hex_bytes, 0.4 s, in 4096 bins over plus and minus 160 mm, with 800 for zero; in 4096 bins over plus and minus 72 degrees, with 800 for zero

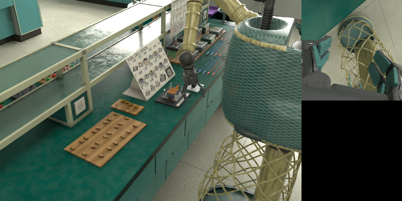R 248 980 1592, 21 96 -20, 97 -18 15, 90. Base. Camera 1934, 0 53 85, 100 0 0

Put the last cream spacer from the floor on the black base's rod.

8098047F88037FD80D31F8057FF6C5
